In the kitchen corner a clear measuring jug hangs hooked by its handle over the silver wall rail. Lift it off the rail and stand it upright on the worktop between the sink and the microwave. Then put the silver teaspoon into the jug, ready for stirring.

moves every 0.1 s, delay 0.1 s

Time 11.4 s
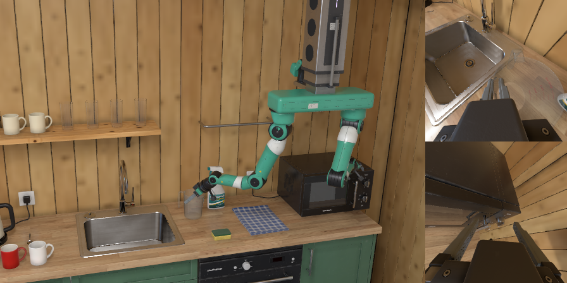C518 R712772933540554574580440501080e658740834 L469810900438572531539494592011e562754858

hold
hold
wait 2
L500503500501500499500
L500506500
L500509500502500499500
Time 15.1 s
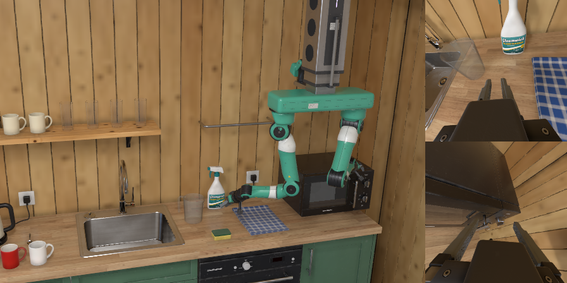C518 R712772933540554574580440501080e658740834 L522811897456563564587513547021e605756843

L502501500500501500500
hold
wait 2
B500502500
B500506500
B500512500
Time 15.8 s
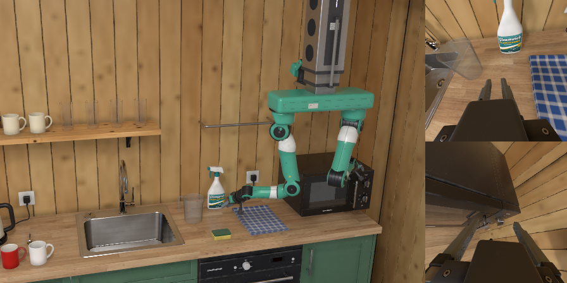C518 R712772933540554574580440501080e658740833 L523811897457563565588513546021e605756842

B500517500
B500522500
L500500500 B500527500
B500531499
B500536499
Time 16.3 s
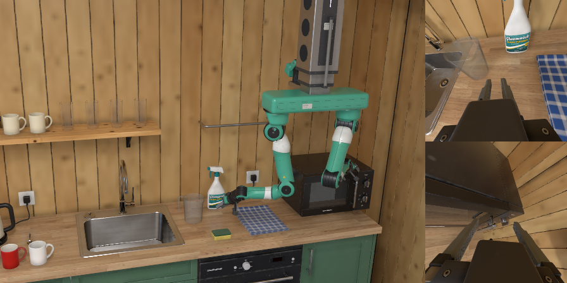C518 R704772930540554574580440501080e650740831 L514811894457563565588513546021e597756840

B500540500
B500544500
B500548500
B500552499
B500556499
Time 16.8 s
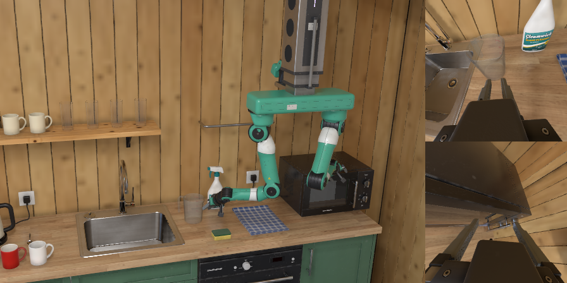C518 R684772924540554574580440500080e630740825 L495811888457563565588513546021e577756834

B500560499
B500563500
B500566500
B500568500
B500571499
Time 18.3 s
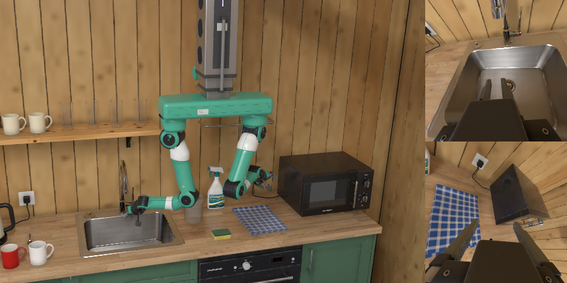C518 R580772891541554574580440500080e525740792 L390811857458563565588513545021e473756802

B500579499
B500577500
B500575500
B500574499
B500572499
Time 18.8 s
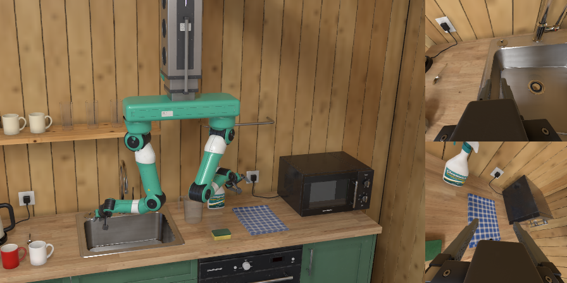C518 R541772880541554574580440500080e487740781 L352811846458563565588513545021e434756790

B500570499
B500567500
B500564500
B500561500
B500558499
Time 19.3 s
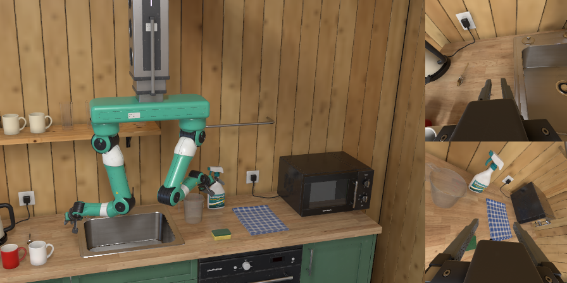C518 R505772868541554574580440500080e447740769 L315811835458563565589513545021e395756778

B501554499
B501550499
B500546500
B499542500
B500538500
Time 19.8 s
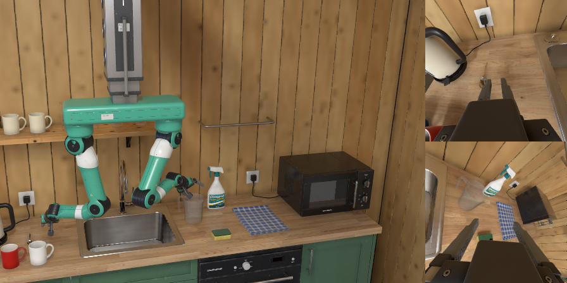C518 R480772861541554574580440499080e422740762 L290811828458563565589513544021e370756771

B500533499
B500528499
B500523500
B500519500
B500514500
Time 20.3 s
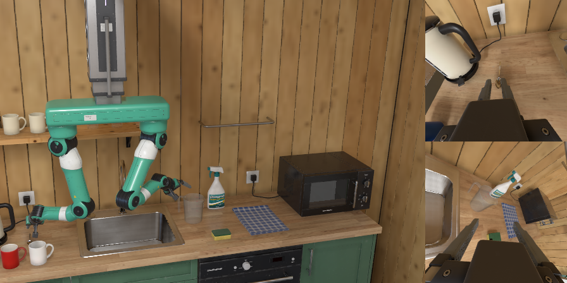C518 R466772857541554574580440499080e411740758 L277811824458563565589513544021e359756768

B500509500
hold
hold
hold
hold
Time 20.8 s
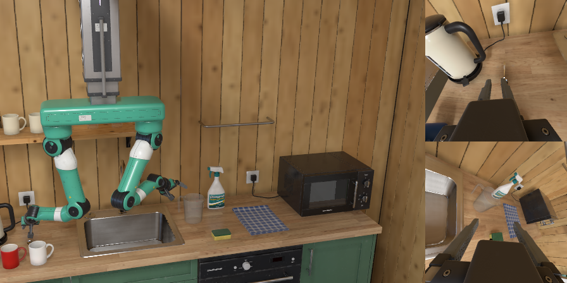C518 R462772856541554574580440499080e407740757 L273811823458563565589513544021e355756767

hold
L497503512500502498500
L494507526499504495500
L489513542499507492500
L488518550498509490500
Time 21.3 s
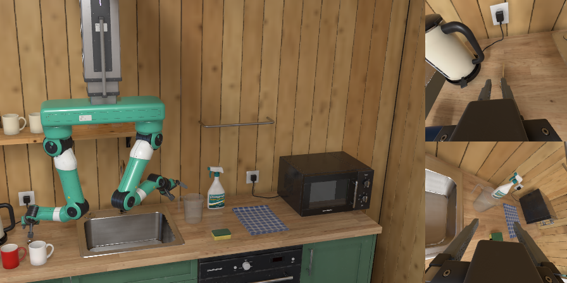C518 R462772856541554574580440499080e407740757 L271813828462565566590510542021e348757767

L489525547499508490500
L491531538499507492500
L495539523499504495500
L497543512
L499540504
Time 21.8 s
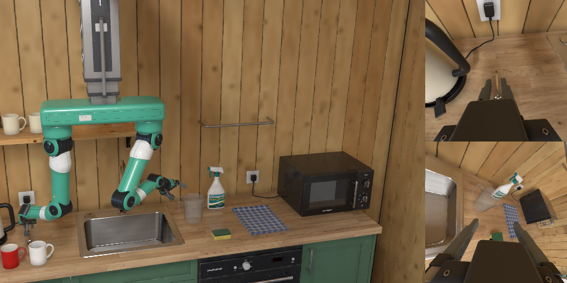C518 R462772856541554574580440499080e407740757 L267824844476569568594500533021e331758774

L499533501
L499524501
L500518501
L500511501
hold
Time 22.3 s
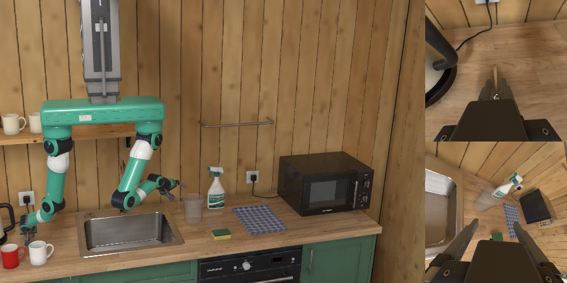C518 R462772856541554574580440499080e407740757 L267837846477569568595500532021e323757779

L500502500
L500501500500500500479
hold
hold
hold
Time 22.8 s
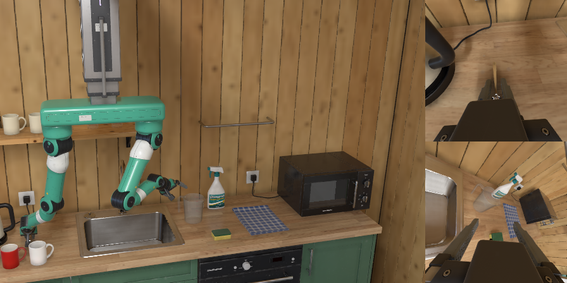C518 R462772856541554574580440499080e407740757 L267839846477569568595500532008e321757780

hold
hold
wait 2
R493505502500500505460 L500488501
R485511504501499510460 L499475502
R476519506501499516460 L500462503
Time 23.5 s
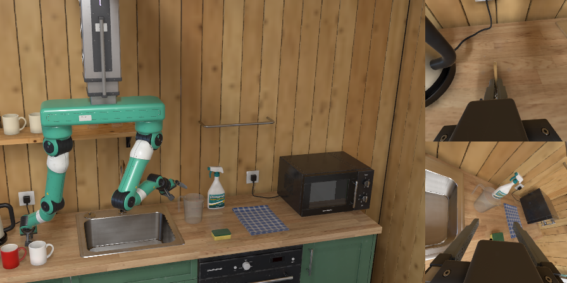C518 R461773856540555574582442499072e407740757 L267837846477569568595500532004e322757780

R469523508501499520462 L500457505500501500500
R464526509500500523500 L505459506501503502500
R462527509499500524500 L512466508502506504500
R462527509499501524500 L523478509502510506500
R461527509498501524500 L531487511503513509500
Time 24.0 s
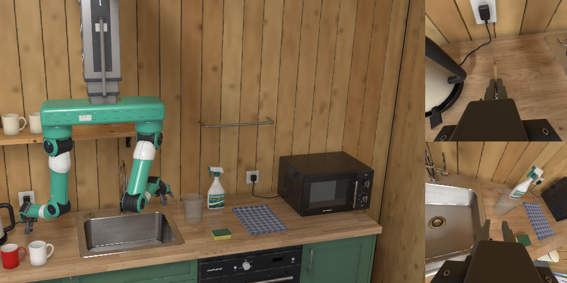C518 R448784859521564574595469499026e419742754 L269821848477569569596503529004e331758775

R460527510498502524500 L539494512503516511500
R459526509496502524500 L543496512504518512500
R457525509496502524500 L545497512504519512500
R456524509495502524500 L546497512504520513500
R455524508494503524500 L547498511504519513500
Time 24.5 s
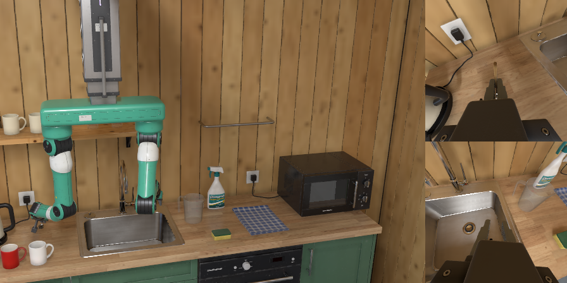C518 R431795863500571571600504496026e431746758 L286818853484562576598518505005e338758770

R455523508493503524500 L547498510505519513500
R453522507492503523500 L547499508505519512500
R452520507491503523500 L548500507505520512500
R450518506490504522500 L548500506504519513500
R450517505490504522500 L548500505505519513500
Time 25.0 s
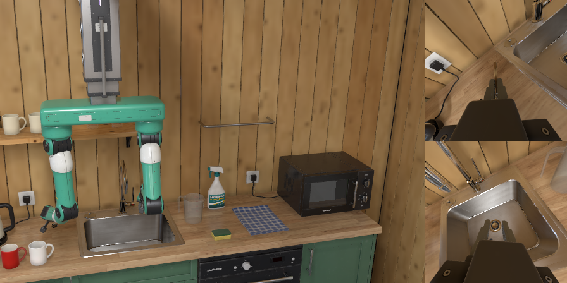C518 R411805866478575563593536489026e439751768 L306818857496556583590537480005e343757763

R449515504489504522500 L548501504505519513500
R448514503488504521500 L549502503505519513500
R447511502487504521500 L550502503505519513500
R446510501486504520500 L550502502505519512500
R446508500485504520500 L549502501505519512500
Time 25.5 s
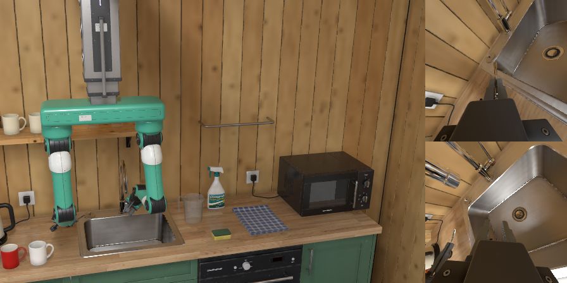C518 R389811867459575552576559474026e440755780 L327818859508550586572556460005e342757757

R445506499485504519500 L546502501504518512500
R446503498485504518500 L538502501504515510500
R448502497485504517500 L529501501503511507500
R457500497487503514500 L517500501502507504500
R468499497490503510500
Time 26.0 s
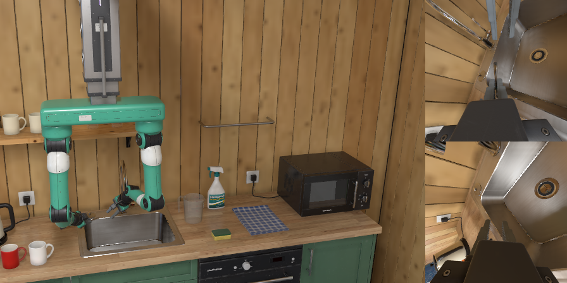C518 R364813866441572537555569453026e435758794 L345819860520548586552569449005e337756756

R481499498494501506500 L502500500
R491499499
hold
hold
hold
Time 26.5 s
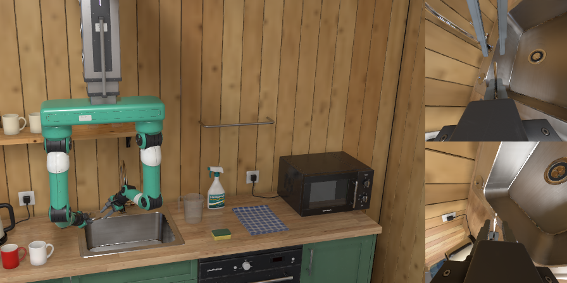C518 R359813865438571534551569449026e434758797 L345819860521548585551569449005e337757756

R495505503
R489511506499501501500
R484517509
R482519509
R484518508
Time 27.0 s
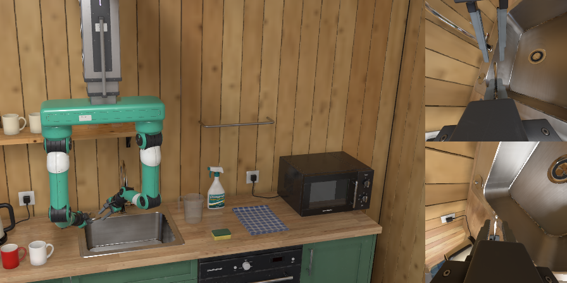C518 R356817868438571534550569448026e431758800 L345819860521548585551569449005e337757756

R487514506
R493508504
hold
hold
R500500500500500500474
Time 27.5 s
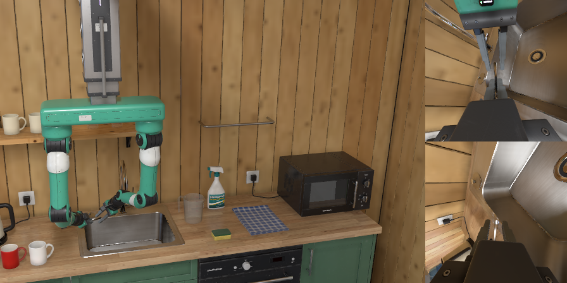C518 R352822870438571534550569448026e427758805 L345819860521548585551569449005e337757756

hold
hold
hold
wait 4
L500500500500500500521
hold
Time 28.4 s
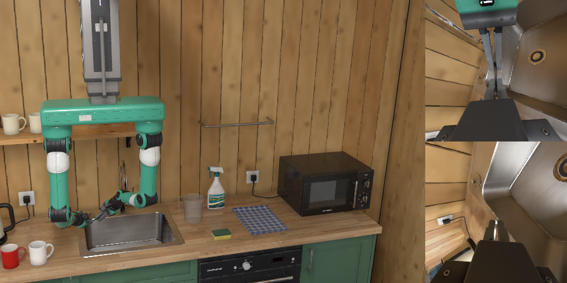C518 R352822870438571534550569448008e427758805 L345819860521548585551569449005e337757756

hold
hold
hold
hold
L501497496498500500500
L502493489495501501500
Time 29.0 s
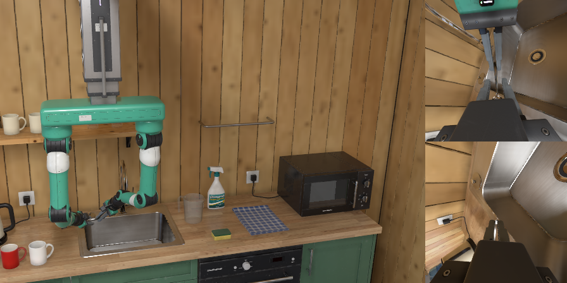C518 R352822870438571534550569448008e427758805 L345819860521548585551569449026e337756755

L502487479491501502500
L502482471487501503500
R507498503502501498500 L501481470487499503500
R518493508505502496500 L499483474488499503500
R534487514508503493500 L499489482492499502500
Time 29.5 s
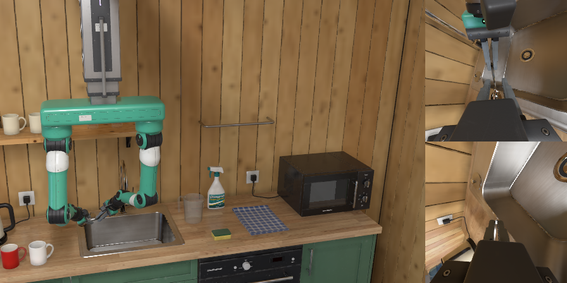C518 R352822870438571534551569448008e427758805 L346813851520559578549563440026e338754746

R549481520512504490500
R559478524514506487500 L500498497
R563476526515506486500
R565475526515506486500
R566474526515506485500
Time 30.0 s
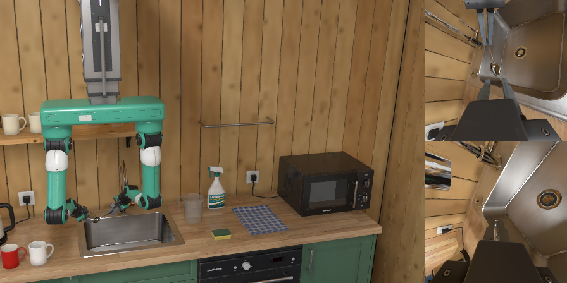C518 R371814878451572549558569457008e433758797 L346810846519565574548560436026e337752743

R566473525514506485500
R566473525514506485500
R566473525513505485500
R566474524513505484500
R566474523512505484500
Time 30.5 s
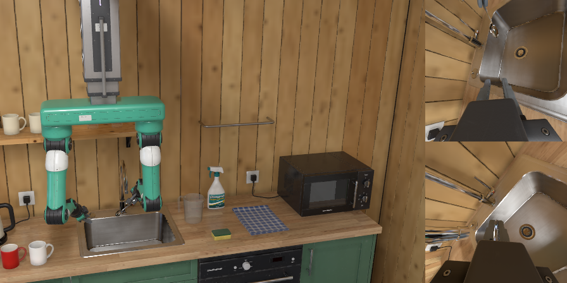C518 R399802889469568567569564466008e434757789 L346810847519565574548560436026e337752743

R566473523512505484500
R566472523511505484500
R567472523511505484500
R567473523510505484500
R567473522510504484500
